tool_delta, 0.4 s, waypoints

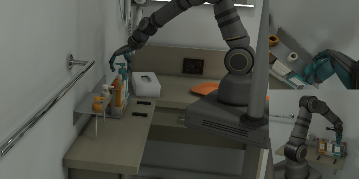R -36 426 1604, 1 100 0, -97 1 24, 50, tips 13 8 104, 18 70 106, 4 70 106. Base. Camera 571, 2 30 95, 100 -5 0

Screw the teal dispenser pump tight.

R500500499499501395501t500499500i500500500m500500500 B500500500
